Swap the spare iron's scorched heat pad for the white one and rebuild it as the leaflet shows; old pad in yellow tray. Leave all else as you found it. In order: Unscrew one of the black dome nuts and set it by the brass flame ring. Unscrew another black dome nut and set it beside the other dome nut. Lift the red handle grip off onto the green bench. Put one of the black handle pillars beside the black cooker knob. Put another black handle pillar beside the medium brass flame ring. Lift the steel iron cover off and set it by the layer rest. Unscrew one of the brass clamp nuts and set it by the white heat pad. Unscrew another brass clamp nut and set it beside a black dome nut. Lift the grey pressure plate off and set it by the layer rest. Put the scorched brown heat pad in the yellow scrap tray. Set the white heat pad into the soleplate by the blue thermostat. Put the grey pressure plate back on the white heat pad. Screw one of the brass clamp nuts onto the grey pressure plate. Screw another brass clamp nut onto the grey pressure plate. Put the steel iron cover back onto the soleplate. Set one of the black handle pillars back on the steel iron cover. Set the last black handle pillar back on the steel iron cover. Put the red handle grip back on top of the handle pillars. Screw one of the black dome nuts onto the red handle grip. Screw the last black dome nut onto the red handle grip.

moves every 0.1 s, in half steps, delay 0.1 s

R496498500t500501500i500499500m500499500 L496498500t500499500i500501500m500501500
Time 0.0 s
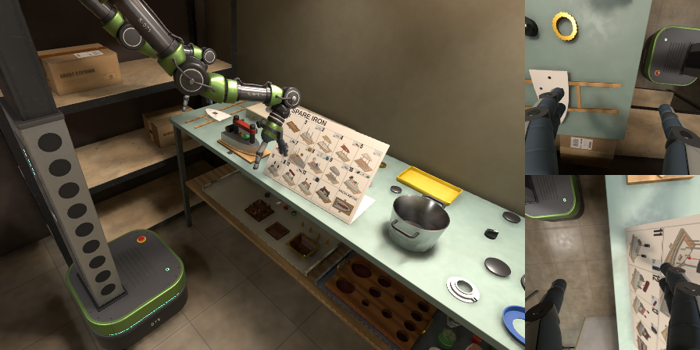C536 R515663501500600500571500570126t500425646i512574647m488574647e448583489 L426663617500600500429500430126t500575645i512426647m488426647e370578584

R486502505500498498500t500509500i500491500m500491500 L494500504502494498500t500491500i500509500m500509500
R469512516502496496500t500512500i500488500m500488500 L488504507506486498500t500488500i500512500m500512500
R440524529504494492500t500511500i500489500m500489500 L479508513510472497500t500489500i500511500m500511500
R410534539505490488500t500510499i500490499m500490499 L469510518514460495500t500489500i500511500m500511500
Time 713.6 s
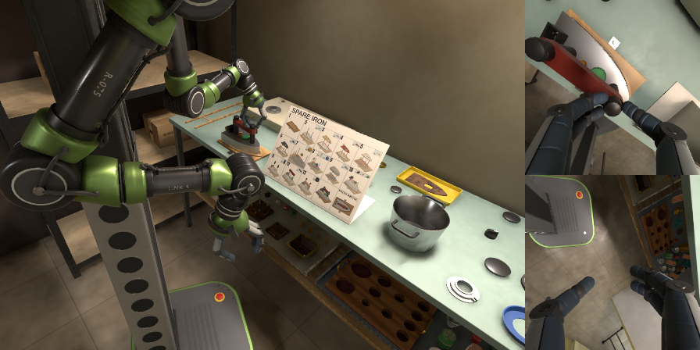C536 R496656383529595511589469534050t500466646i512532647m488532647e418577352 L496658560499600500600501501021t500521644i512485646m488482646e442601482

L500498500502368498500
L502498500502376498500t500501501i500500501m500501500
L502498500504408498500t500502501i500503501m500505500
L502498500502450498500i500498501
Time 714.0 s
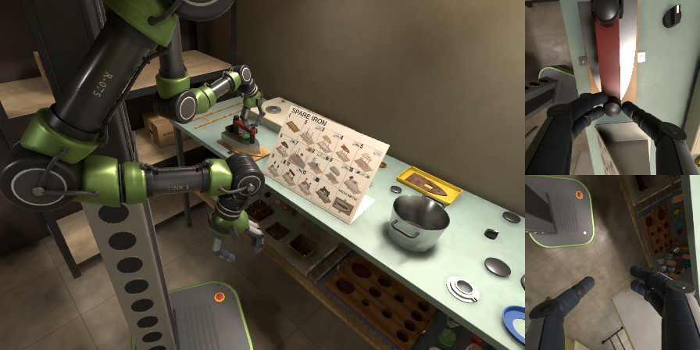C536 R496656383529595511589469534050t500466646i512532647m488532647e418577352 L496658560499600500573501568021t500522645i512485646m488482647e438601475

Lt500499500i500501500m500501500
L502500500500498500500t500494498i500504498m500505498
L502500500500528500500t500488496i500509496m500509496
L502500500500568500500t500487495i500510496m500511495
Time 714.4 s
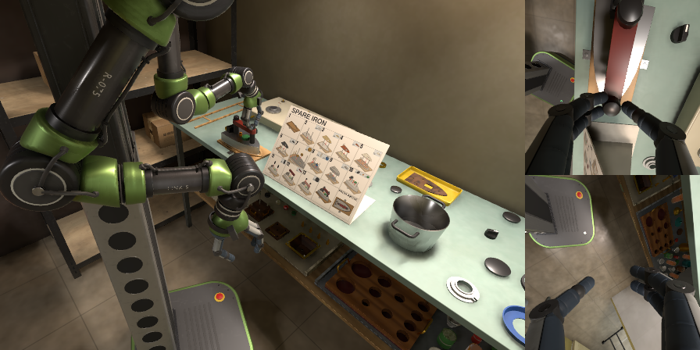C536 R496656383529595511589469534050t500466646i512532647m488532647e418577352 L496658560500600500570500571017t500519644i512486646m488483647e438601475

L502500500500602500500t500490497
L502498498500624500500t500490497i500509497m500510497
L502498498500632498500m500510497
L502498498500636498500
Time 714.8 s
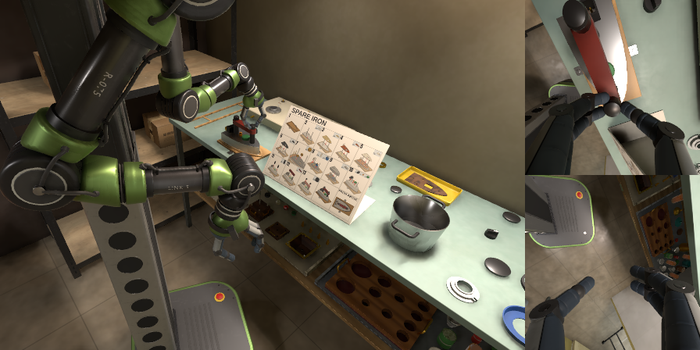C536 R496656383529595511589469534050t500466646i512532647m488532647e418577352 L496658560499600501599501512016t500518644i512487646m488484646e441601480

L500498498498638498500t500489496
L500498496498638500500
L498498496498618500500t500494498i500505498m500505498
L498498496498574500500t500499500i500501500m500501500
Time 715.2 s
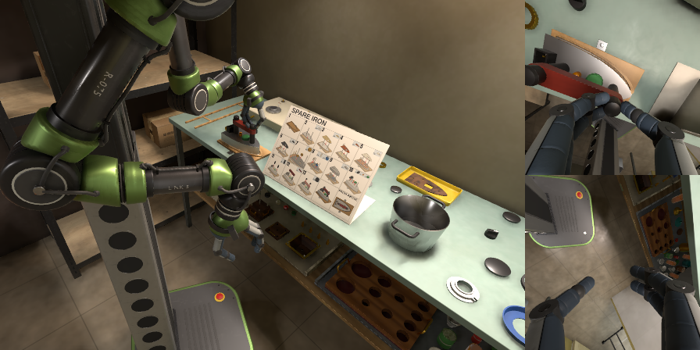C536 R496656384529595511589469534050t500466646i512532647m488532647e418577352 L496658560500600501577500437016t500519644i512487646m488484646e447600492

L498498498498512500500t500501500i500498500m500499500
L498498498500444500500t500502500m500498500
L498500498500396500500
L498498498502370500500
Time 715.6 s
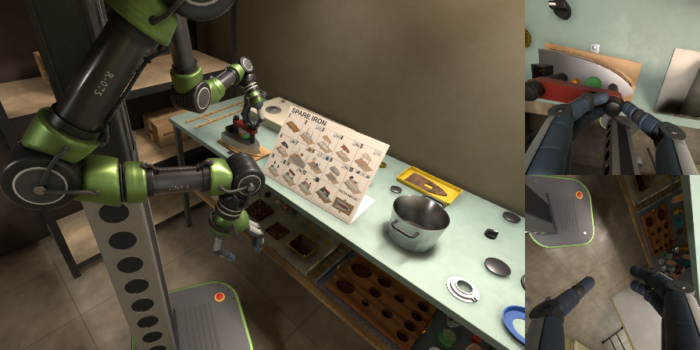C536 R496656384529595511589469534050t500466646i512532647m488532647e418577352 L496658560500600500587500450020t500521644i512486646m488482647e446601490

L500498500502364500500
L500498500502362500500t500499500
L500498502502364498500
L500498502502370498500
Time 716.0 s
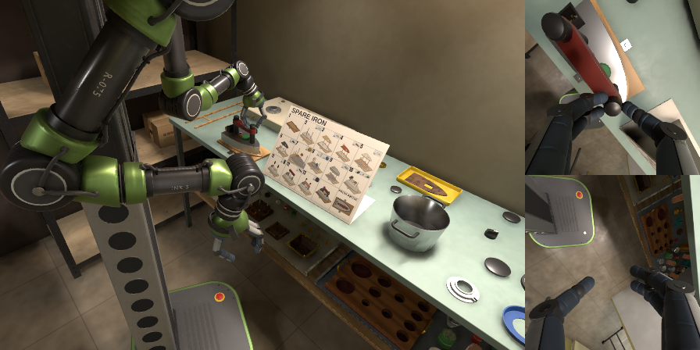C536 R496656383529595511589469534050t500466646i512532647m488532647e418577352 L496658560499600499598502520021t500521644i512485646m488482646e442601481

L502498502504386498500t500502501i500503501m500505500
L502498500502424498500
Li500499501m500501500
L502498500t500495499i500502498m500504498
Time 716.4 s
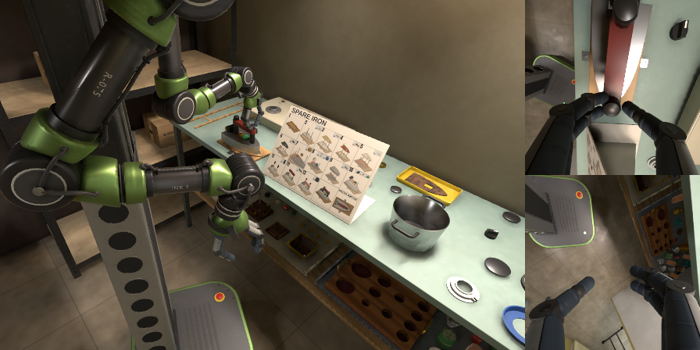C536 R496656383529595511589469534050t500466646i512532647m488532647e418577352 L496658560500600500568500573021t500523645i512486647m488482647e438601475

L504498500500508500500t500490497i500506497m500508497
L502500500500544500500t500486495i500510496m500511496
L502498498500582500500t500490496
L502498498500614500500t500490496i500511496m500512496
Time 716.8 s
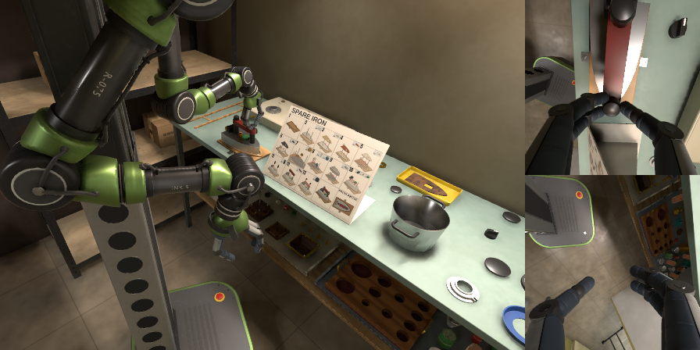C536 R496656383529595511589469534050t500466646i512532647m488532647e418577352 L496658560499600500582501558015t500518644i512487646m488484646e439601476

L502498498500628498500t500489496
L502498498500636498500
L502498496500638498500i500509497m500510496
L500498496500638498500
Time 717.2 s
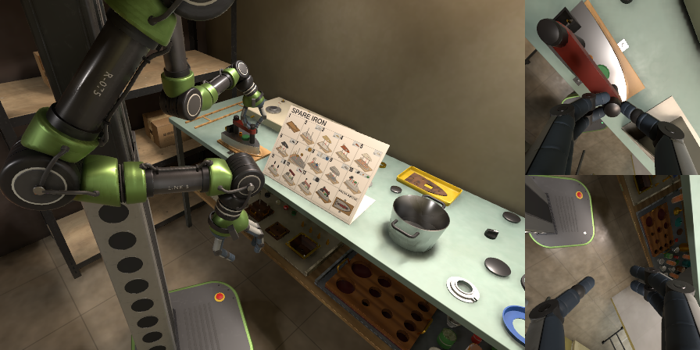C536 R496656384529595511589469534050t500466646i512532647m488532647e418577352 L496658560499600501600501493015t500518644i512488646m488484646e442601481

L498498496498634500500t500491497i500507497m500509497
L498498496498600500500t500496499i500503499m500504499
Lt500501500i500499500m500499500
L498498498498482500500t500502500i500498500m500498500
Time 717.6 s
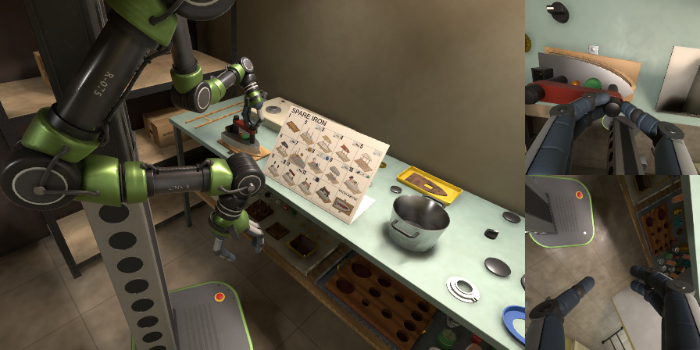C536 R496656384529595511589469534050t500466646i512532647m488532647e418577352 L496658560501600501569500428017t500519644i512487646m488484647e448600494

L498498498500422500500
L498498498500382500500
L498498498500366500500
L500498500500362500500
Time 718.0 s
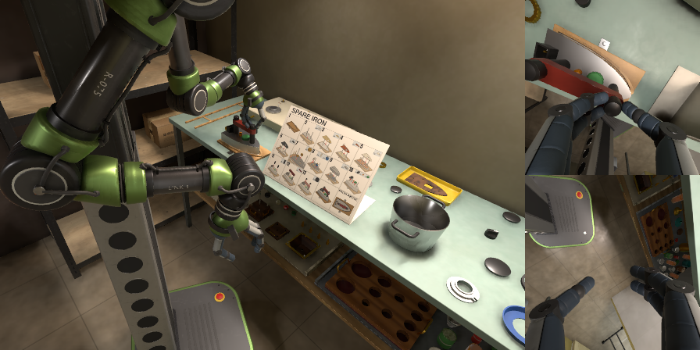C536 R496656383529595511589469534050t500466646i512532647m488532647e418577352 L496658560499600500597501476020t500521644i512486646m488482646e444601486

L500498500502362500500
L500498502504366498500
L500498502504374498500
L502498502504400498500t500498501i500504500m500505500
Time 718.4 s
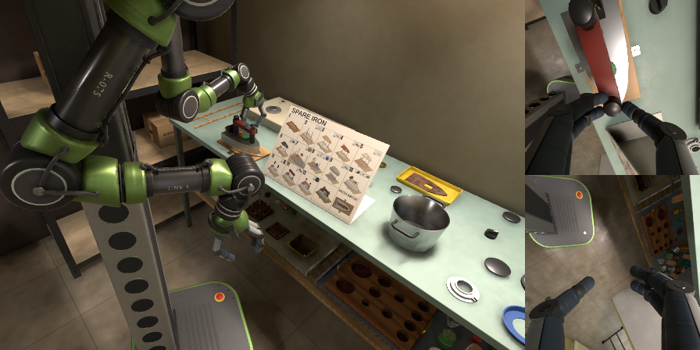C536 R496656383529595511589469534050t500466646i512532647m488532647e418577352 L496658560499600500584501554020t500521644i512485646m488482646e439601476

L502498500502442498500t500502501
Lt500500501i500501500m500502499
Lt500495498i500504498m500506497
L504498500500522500500t500489496i500508497m500510496
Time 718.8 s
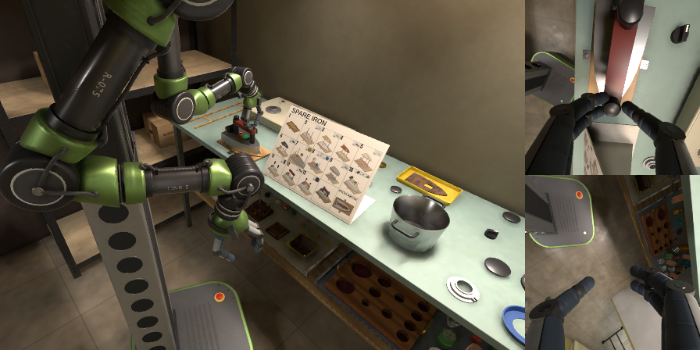C536 R496656383529595511589469534050t500466646i512532647m488532647e418577352 L496658560500600500567500574019t500521645i512487646m488482647e438601474

L504498498500560500500t500488495i500509496m500511496
L504498498500596500500t500489496i500510496m500512496
L504498498500620500500
L502498496500632500500i500509497
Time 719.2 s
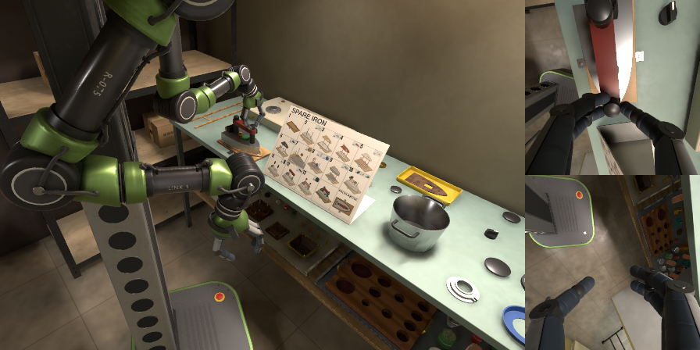C536 R496656384529595511589469534050t500466646i512532647m488532647e418577352 L496658560499600500593501536015t500518644i512488646m488484646e440601477

L502498496500636498500
L500498496498638498500
L500498496498638498500
L498498496498624500500
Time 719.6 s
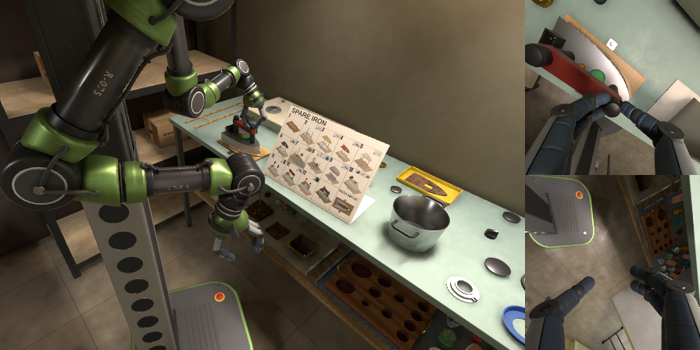C536 R496656384529595511589469534050t500466646i512532647m488532647e418577352 L496658560500600501590501456015t500518644i512489646m488484646e445601489

L498496496498582500500
L496496496498540500500
hold
hold
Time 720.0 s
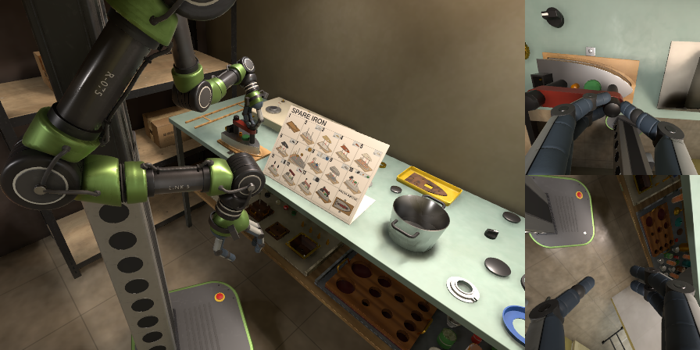C536 R496656384529595511589469534050t500466646i512532647m488532647e418577352 L497658560501600500567500426015t500518644i512489646m488484646e448600494

hold
L498498498500500500500
hold
hold
hold
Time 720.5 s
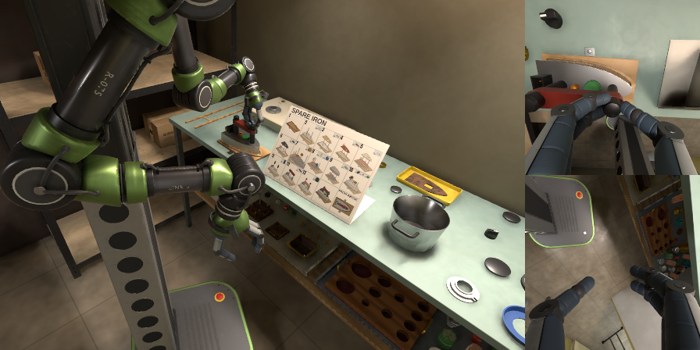C536 R496656384529595511589469534050t500466646i512532647m488532647e418577352 L497658560501600500567499425014t500518644i512489646m488484646e448600495

L498498498500500500500
hold
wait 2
Lt500491497i500506498m500509497
L496498498502488502500t500496499i500503499m500504499
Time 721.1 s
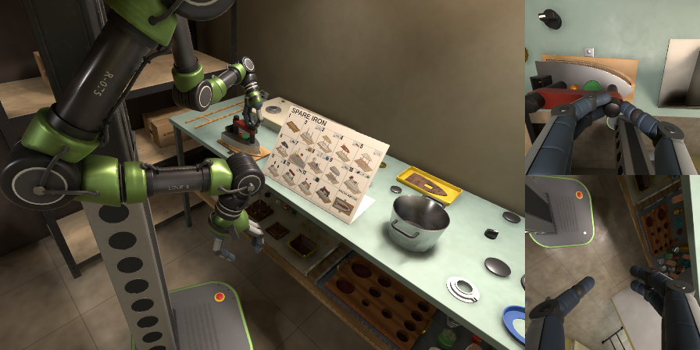C536 R496656384529595511589469534050t500466646i512532647m488532647e418577352 L497658560501600500566499425014t500518644i512489646m488484646e448600495

L496498498502450502500t500501500i500499500m500499500
L496498498502406502500t500502500i500498500m500498500
L496498498500374500500i500498500m500498500
L498498498500362500500
